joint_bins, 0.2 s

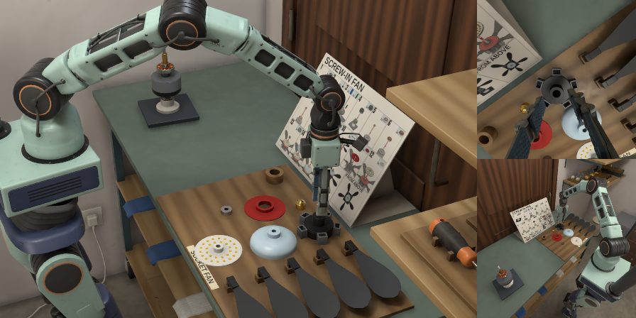R joints 41 55 17 75 -18 52 6, 548 -313 102, 0 0 -100, -44 -90 0, 48. Torso joints 436. Base. Camera -299 -1432 1122, 41 73 -54, 87 -49 -1

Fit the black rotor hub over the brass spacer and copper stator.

128 129 128 128 128 127 128 89 128 128 128 128
